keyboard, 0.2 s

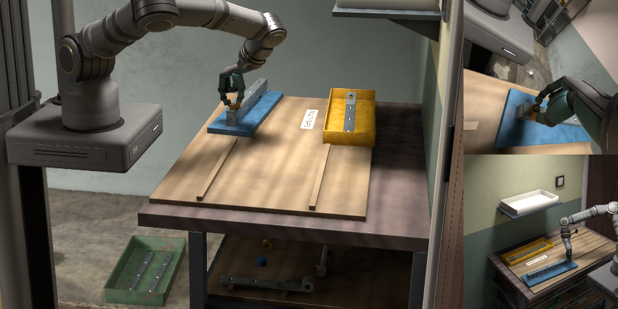R 1 537 1795, 0 100 0, -71 0 70, 6, tips 2 27 102, 16 56 105, 6 37 56. Base. Camera 622, 0 35 94, 100 0 0

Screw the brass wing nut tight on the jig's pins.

> s1 e8 z3 thumb 0 -1 0 index 0 2 1 middle 0 0 2
